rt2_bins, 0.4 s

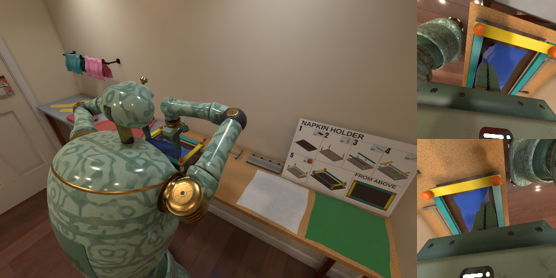R 415 50 138, 3 -3 -100, -100 -2 -3, 2. L 417 254 129, 4 -9 -100, 100 2 4, 2. Base. Camera -130 -466 687, 70 43 -57, 52 -85 0

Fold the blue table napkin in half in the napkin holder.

0 135 129 117 128 128 128 248 132 129 117 128 128 128 255 128 128 128
